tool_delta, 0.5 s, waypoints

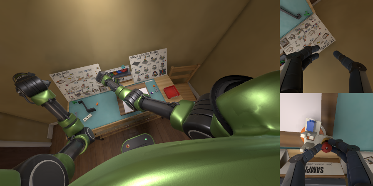R -225 778 485, -1 100 0, -89 -1 -45, 16, tips 0 -18 144, 12 12 145, -12 16 146. L -615 469 353, -40 75 53, -83 -54 13, 36, tips 0 27 145, 12 -26 146, -12 -26 146. Base. Camera 891, 0 87 50, 100 0 0

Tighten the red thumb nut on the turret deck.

R500498498501501506508t500495500i500504500m500504500 L500500500500500500501t500499500i500500500m500500500 B500500500
